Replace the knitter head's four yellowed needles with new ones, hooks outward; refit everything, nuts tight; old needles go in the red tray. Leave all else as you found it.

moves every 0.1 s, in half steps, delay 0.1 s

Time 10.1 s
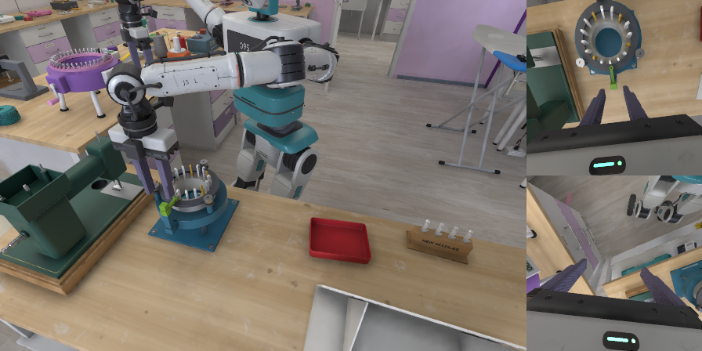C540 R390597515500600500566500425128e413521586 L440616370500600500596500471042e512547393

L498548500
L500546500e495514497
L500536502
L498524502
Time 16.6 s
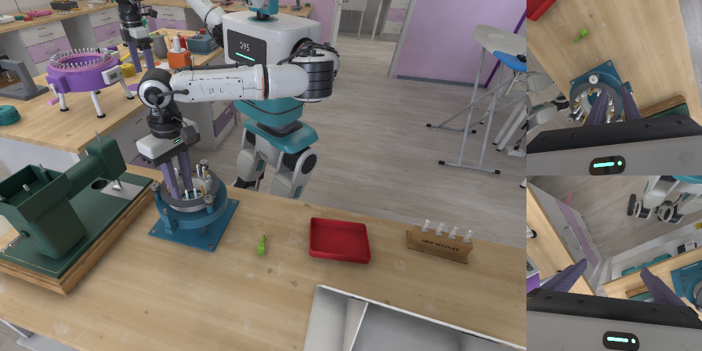C540 R390597515500600500566500425128e413521586 L448617377500600500428501431030e522549388

L443494540500596502500
L445498542500596502500e453500520
L447502542500596500500e452498524
L449504539498596500500
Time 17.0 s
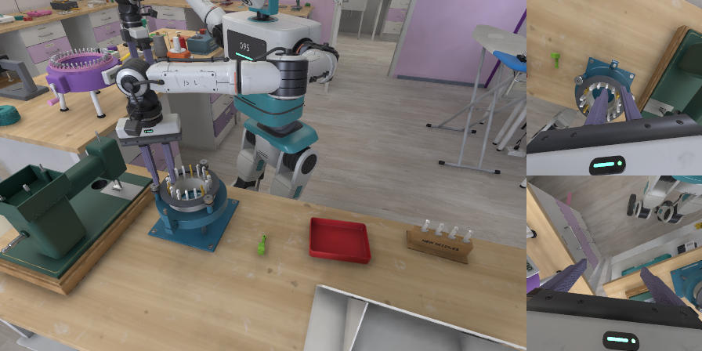C540 R390597515500600500566500425128e413521586 L436617387501600500400501497030e511550393

L451510539500594502500
L456528536500586502500
L463548530500572500500
L477556517500542500500e480522512
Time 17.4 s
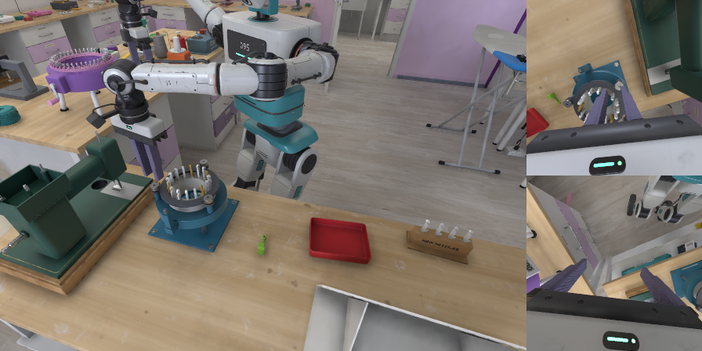C540 R390597515500600500566500425128e413521586 L427623394501600500419501558030e501555398

L491554504500514502500
L500542500
L502530500500500502470
L500514500
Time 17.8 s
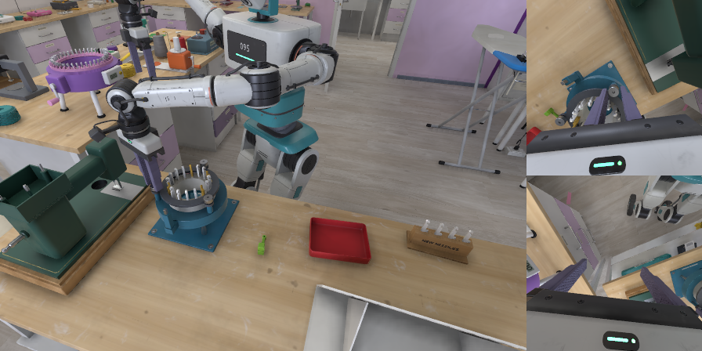C540 R390597515500600500566500425128e413522586 L425632395500600501423500564030e500559398

L500504500
hold
hold
hold
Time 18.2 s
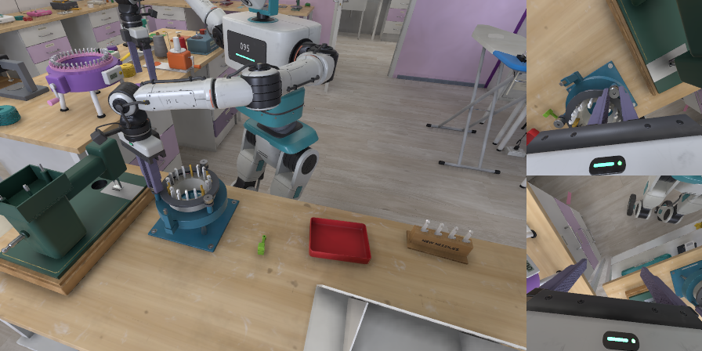C540 R390597515500600500566500425128e413522586 L426633395500600500423500564022e500559398

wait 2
L498500500500456500500
L498500500500412500500
L500500500500400500500e500492500
L500500500500398500500
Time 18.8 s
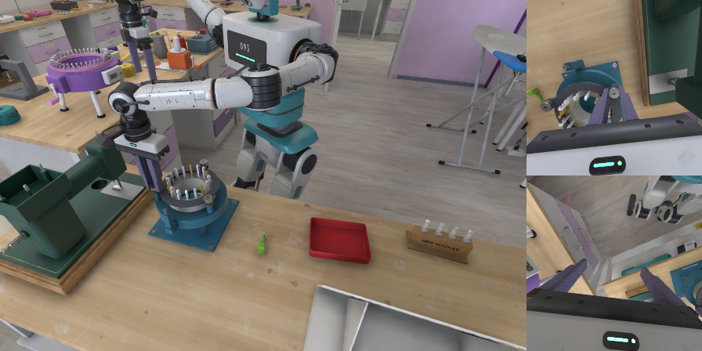C540 R390597515500600500566500425128e413522586 L425633395500600500403500526022e500560398

L500500500500398500500
L500500500500398500500e498492502
L500500500500398500500
L500500500500398500500
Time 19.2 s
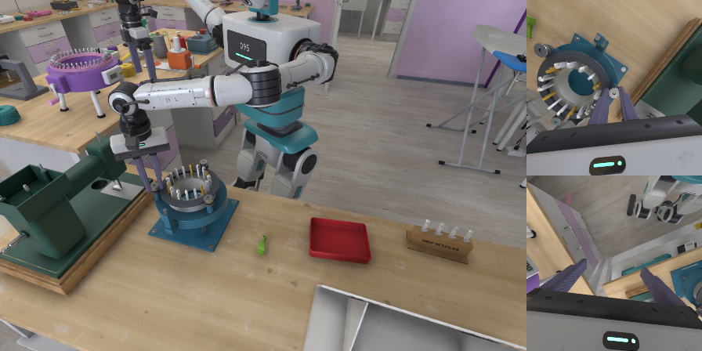C540 R390597515500600500566500425128e413522586 L425633395500600500418500442022e500558398

L502500502500400500500
L502500502500400500500e498492500
L502500502500398500500
L502500502500398500500
